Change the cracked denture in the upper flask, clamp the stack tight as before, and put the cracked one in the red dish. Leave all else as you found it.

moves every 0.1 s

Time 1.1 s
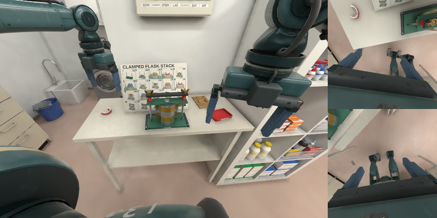C537 R540551298500600499594500466110e605510262 L439555357500600501594500466110e396501295 E520537

hold
R500497500 L500497500
R500490500e500491500 L500490500e500491500
R500482500e500482500 L500482500e500482500
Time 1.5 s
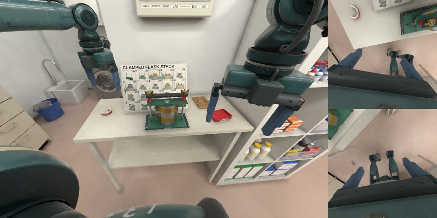C537 R540550298500600499594500466110e605511262 L439554357500600501594500466110e396502294 E520537

R500478500e500478500 L500478500e500478500
R500478500e500479500 L500478500e500478500
R500482500e500480500 L500482500e499480500
R500490500e501487500 L500490500e499487500
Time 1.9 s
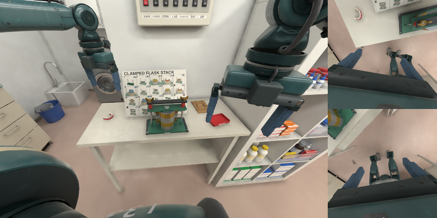C537 R540551298500600500594500466110e605511262 L439554357500600501594500466110e396502295 E520537

hold
hold
hold
hold
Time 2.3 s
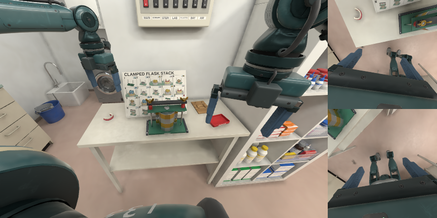C537 R540551298500600499594500466110e605510262 L439555357500600501594500466110e396501295 E520537

R501500500500501500460 L500499500500500500460
R504502500500507500460 L500500500500500500460
R510505501501516500460 L500500500499500500460
R518510501501527500460 L500500499499500500460
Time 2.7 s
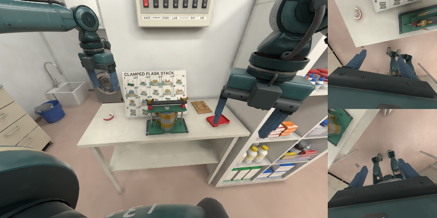C537 R542552298500600500590500455087e606510261 L439555357500600500594500466087e396501295 E520537

R524513501500537500460 L500499499500500500460
R527515502500543500460e514501482 L500500500500500500460
R528515502500545500467e514500480 L500500500500500500467
R528515502500545500500
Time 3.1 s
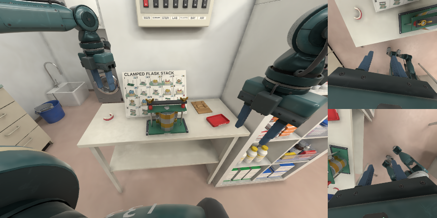C537 R553559299500600500548500412051e612511254 L439555357500600500594500466051e396501295 E520537

R528515502500545500500
R528515502500544500500
R526514501500541500500e510503484
R520511501500532500500
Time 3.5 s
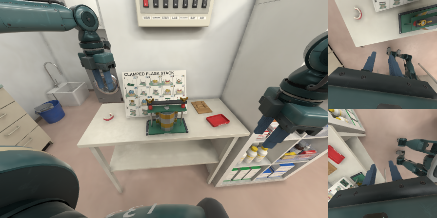C537 R565565300500600500485500401036e617513247 L439555357500600500594500466036e396501295 E520537

R513506501501521500500
R507503500500511500500
R502501500
hold
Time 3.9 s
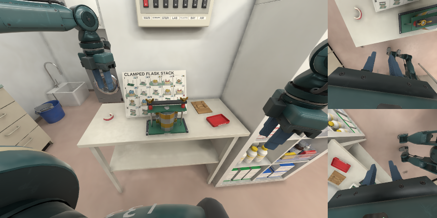C537 R569567300500600500465500406036e619514245 L439555357500600500594500466036e396501295 E520537

hold
hold
L499500500
L497500500
L493499500500499499500
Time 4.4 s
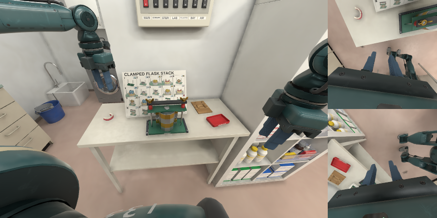C537 R569567300500600500465500406036e619514245 L438555357500600500594500466036e396502295 E520537

L490499499501498498500
L487499498501497497500
L485500497501497496500e487508490
L483501497501497495500e485510488
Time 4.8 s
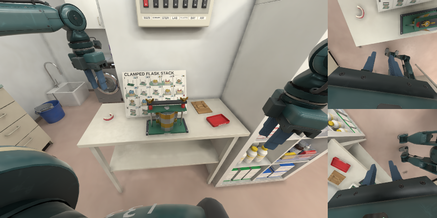C537 R568567300500600500466500406036e619514245 L432554356506600502595495470036e391505291 E520537

L482502496501497495500e483514488
L481504495501497494500e482518488
L482507495501497493500e481522488
L485510495501498492500e482526489
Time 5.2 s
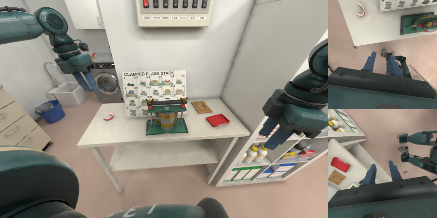C537 R569567300500600500466500406036e619514245 L424557354515599504596486474036e383513286 E520537

L488512495500499491500e483529490
L492514495500500491500e485532493
L498516495500502490500e487536496
L505518496500503489500e490539499
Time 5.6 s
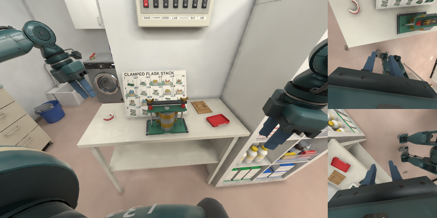C537 R569567300500600500466500406036e619514245 L422562352528596504593474473036e376527283 E520537

L512520498500505488500e494540503
L521521499500507488500e498541509
L529520500500509488500e503542513
L537518500500511488500e508539518
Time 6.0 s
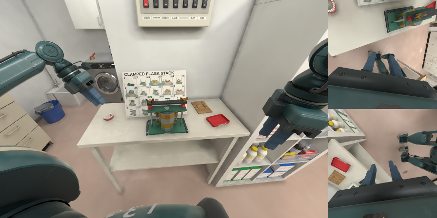C537 R569567300500600500465500406036e619514245 L430571351545589500584458465036e375545286 E520537

L546516500500514488500e514536523
L554512500500517488500e520533529
L559507498501518489500e524527531
L563502495502519491500e529521534
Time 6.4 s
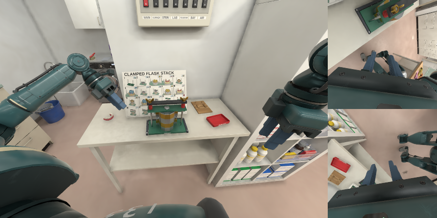C537 R569567300500600500466500406036e619514245 L456577351559579486562444444036e383559298 E520537

L566497491503521492500e532512535
L567493487505522494500e536506536
L566490483506523496500e538499535
L563489479507524498500e541493534
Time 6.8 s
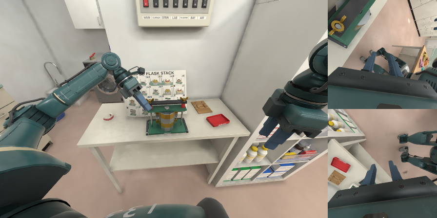C537 R568567300500600500466500406036e619514245 L485574345558577472535446424036e399562313 E520537

L558487476509523500500e542486531
L553487473510522502500e541481527
L548488472511521504500e540476523
L542491472511520505500e539471519
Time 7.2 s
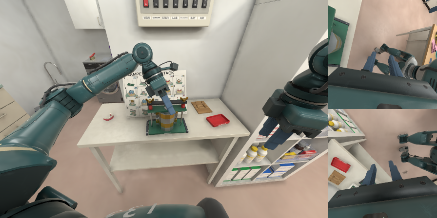C537 R569567300500600500466500406036e619514245 L508569333543584467509459409036e417554326 E520537

L536492473512519506500e539468515
Re500500500 L530494475512518507500e537466510
L525497477512516508500e533465506
L520498480512514508500e531465502
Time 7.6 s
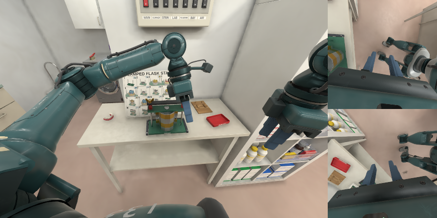C537 R568567300500600500465500406036e619514245 L521566323525593474488476404036e434539331 E520537

L516499483512513508500e530469500
L512500486512512508500e526469497
L509501490511510508500e523472495
L506502492510508507500e520476494
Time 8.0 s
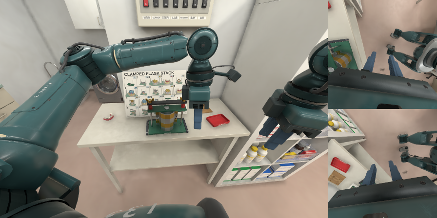C537 R568567300500600500465500406036e619514245 L526566317510599487473490404036e445526330 E520537

L505501494509506506500e517479494
L503501496508505506500e514481494
L502501498506504505500e511485494
L501501499505503503500
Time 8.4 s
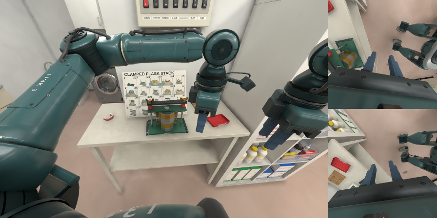C537 R568567300500600500466500406036e619514245 L527567316502600497468498405036e452518327 E520537

L501500499503502502500
hold
L500500500e501497499
Le500496499
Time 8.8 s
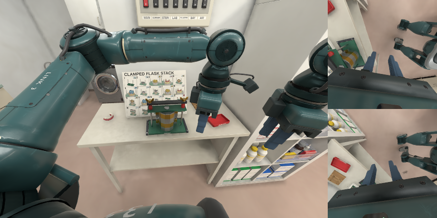C537 R568567300500600500466500406036e619514245 L527567315500600500466500406036e453516326 E520537

L500500500501500500500
hold
L500500500500500500500 B502500502
B509502511
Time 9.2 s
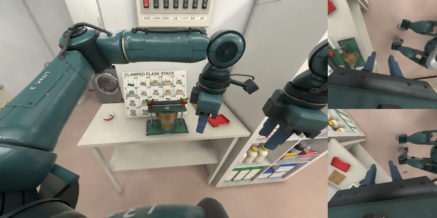C537 R569567300500600500465500406036e619514244 L527567315500600500466500406036e453516326 E520537

B521506525
B534510541
B545514554
B553516565
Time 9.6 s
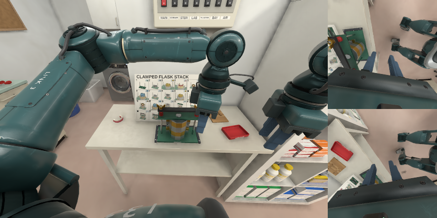C537 R568567300500600500466500406036e619514239 L527567315500600500466500406036e455516324 E520537

B557518570
B558518571
B556518568
B551516563
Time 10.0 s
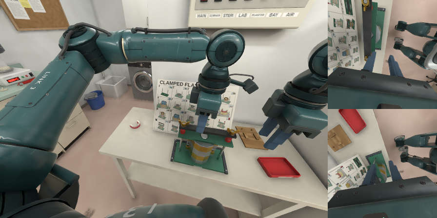C537 R568567300500600499466499406036e619514239 L527567315500600500466500406036e455516324 E520537

B542513552
B531509539
B519505523
R501499497501500500500
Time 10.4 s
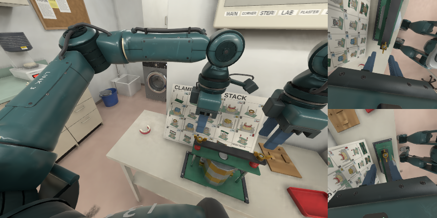C537 R569567300500600499466499406036e619514244 L527567315500600500466500406036e453516325 E520537

hold
hold
R499500500
hold
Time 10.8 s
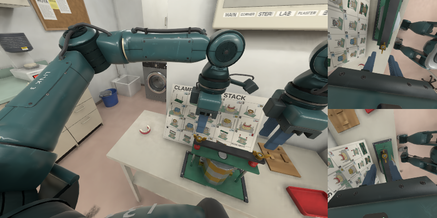C537 R569567300500600500465500406036e619514244 L527567315500600500466500406036e453516326 E520537

hold
hold
hold
E488504
E462512
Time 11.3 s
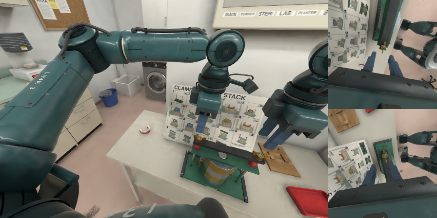C537 R568567300500600500466500406036e619514245 L527567315500600500466500406036e453516326 E520537

E431522
E410529
E409529
E430522
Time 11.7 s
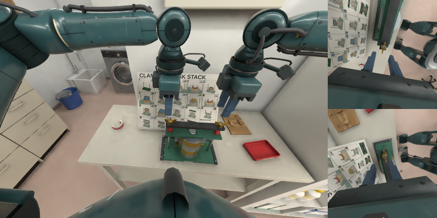C543 R541565320500600500498500400036e607512284 L498565321500600500499500400036e424514307 E501543

hold
hold
hold
hold
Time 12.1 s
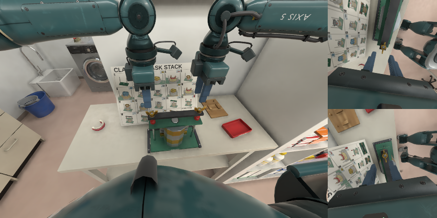C546 R529564325500600500512500401036e599511299 L485564320500600500513500401036e414513296 E493546

hold
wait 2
R502509498 L501509500
R504518496 L503518500
R506527494 L505527499500501500500
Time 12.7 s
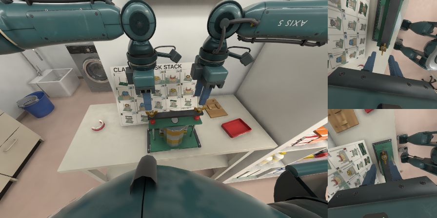C546 R529567325500600500512500401036e600513300 L485567320500600500513500401036e414515297 E493546

R506530494 L506530499
R504525495 L504526499
R502516498500501500472 L502517500500500500472
R500507499 L500508500
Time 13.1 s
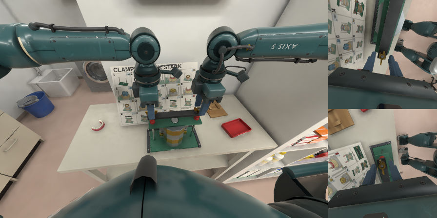C546 R531578323500600500512500401036e602517300 L487579320500600500512500401033e415520299 E493546

R500502500
L500500500
hold
hold
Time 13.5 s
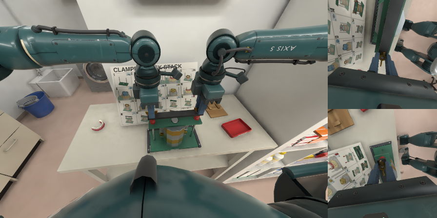C546 R531579323500600500511500401018e602518300 L487579320500600500512500401018e415520299 E493546

R500500499500496500500 L500500500500497500500
R500500499500478500500e500500500 L500500500500478500500e501493498
R500500499500458500500 L500500500500458500500
R500500499500448499500 L500500500500449500500
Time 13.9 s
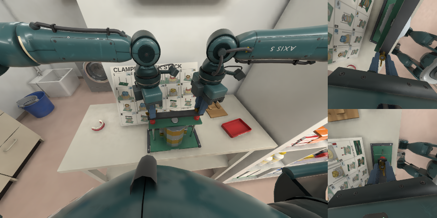C546 R531579323500600500532500405018e602518300 L487579320500600500533500406018e415518298 E493546

R500500499500447499500 L500500500501447500500e502489497
R500500499500447499500 L500500500501447500500
R500500499500446500500e502504500 L500500500500447501500
R500501498499446499500 L500500500500447501500
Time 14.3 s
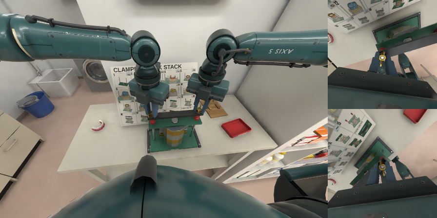C546 R531579323500600501593501464018e603521301 L487579320500600500594500465018e416514297 E493546

R500501498499450499500 L500500500501450500500e503488496
R501501498499468500500 L500500500501469500500
R501501498500487500536 L500500500500489500536
hold
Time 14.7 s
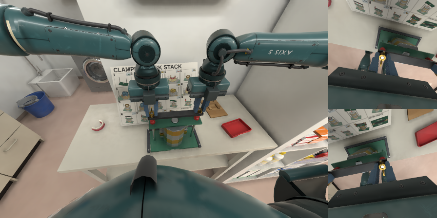C546 R531579323500600501599500512020e603522301 L487579320500600500599500512023e417511296 E493546

R500500499
hold
hold
hold
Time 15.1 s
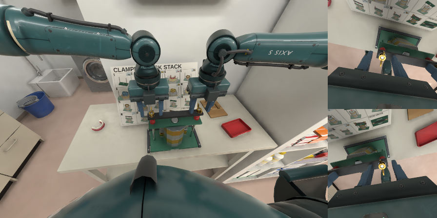C546 R531579323500600501599500512054e603522301 L487579320500600500599500512054e417511296 E493546

hold
hold
R506498497 L493498504
R513495494 L486495509
R517496490 L483496512
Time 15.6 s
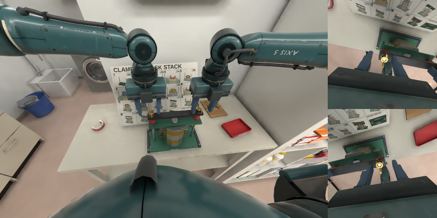C546 R533578322500600501599500512054e605523299 L485579321500600500599500512054e415511295 E493546

R519498489499500500500 L482498512
R521500495 L480500505
R521500504 L480500495
R517500513 L483500486
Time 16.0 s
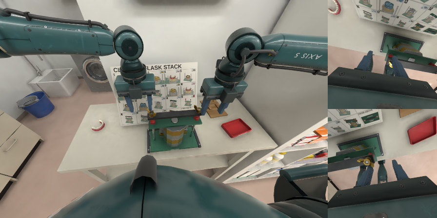C546 R542578320499600500599501512055e612525293 L476578324501600500599499512054e408512293 E493546

R510500521 L489500480e488494490
R500500524e491495508 L499500478500500501500
R492500522501501499500 L508500478
R484499515 L516500484
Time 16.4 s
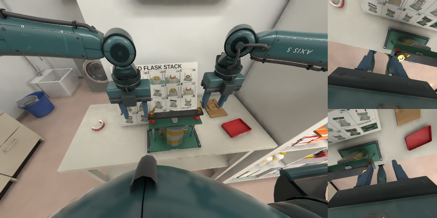C546 R543577329500600500599500512054e610524295 L475577315500600500599500512054e406510290 E493546

R480500506 L520500493
R480500496 L521500504
R482500487 L518500513
R489500480 L511500520
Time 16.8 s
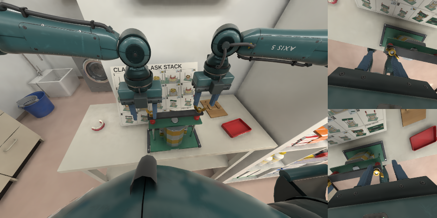C546 R535577328500600500599499511054e604522300 L483577316499600500599501512053e413510294 E493546

R498499476 L502500524
R508500478 L492499523
R516500483 L484499517
R520499493 L480500507
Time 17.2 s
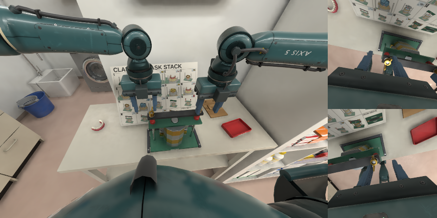C546 R537577319500600501599500511054e609523296 L480577324500600500599500512054e412512295 E493546

R521499504 L480500497e482498491
R518500514 L482500487e483495489
R512500521 L489500479
R502500523 L498500476
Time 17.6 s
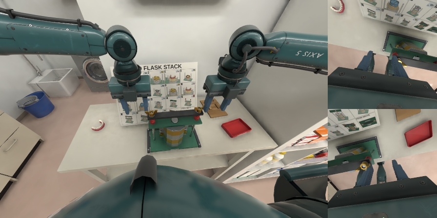C546 R544577322500600500599500512054e612525292 L474577321500600500599500512054e405511291 E493546

R492500523e487494513 L507500478
R484500517e482492516 L515500484
R480500507 L521500493
R480500496 L521500503
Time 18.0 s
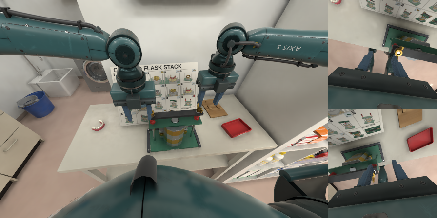C546 R539577330500600500599500512053e606523298 L479577314499600500599501512053e409509292 E493546

R483500488 L518500512
R489500480 L511500520
R497500476 L503499524
R507500477 L493499523
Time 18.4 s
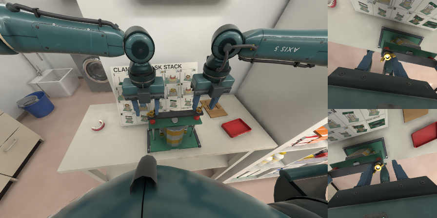C546 R534577323500600501599500511054e605522299 L484577320500600499599500511054e414511295 E493546

R515499483 L485499518
R520499493 L480500508e485499493
R521500501 L480500498
R515500503 L486500496
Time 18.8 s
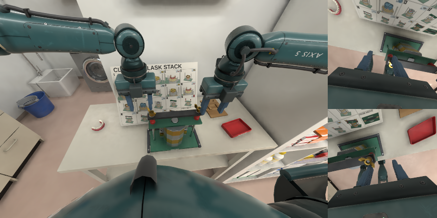C546 R541577319500600501599500512055e612525293 L477577324500600500599500512054e409511293 E493546

hold
R501500501
hold
R501500502 L499500498
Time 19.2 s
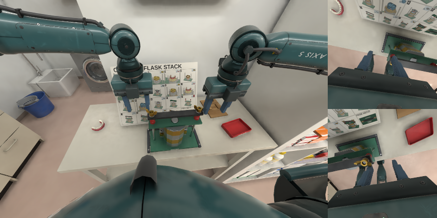C546 R543577320500600500599500512054e612525292 L475577324500600500599500512054e408511292 E493546

R504500510 L496500490
R506500519e499498501 L494500482
R501500523 L499500478
R493500523 L506500477
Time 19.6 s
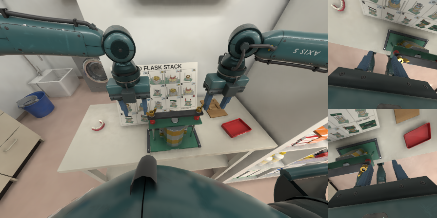C546 R544577325500600500599500512054e611524293 L474577319500600500599500512054e405510290 E493546

R485500516 L514500483
R480499507 L520500493
R479499497 L521500503
R482499489 L519500512
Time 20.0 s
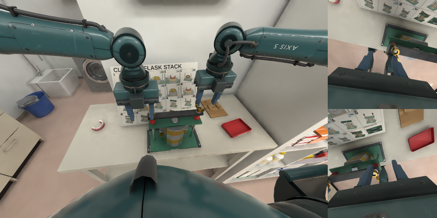C546 R537576329500600500599500512053e605523299 L481577314499600500599501512053e410509293 E493546

R489500480 L512500520e515501507
R497500476 L503500524
R507500477 L493499523
R515500482 L485499518
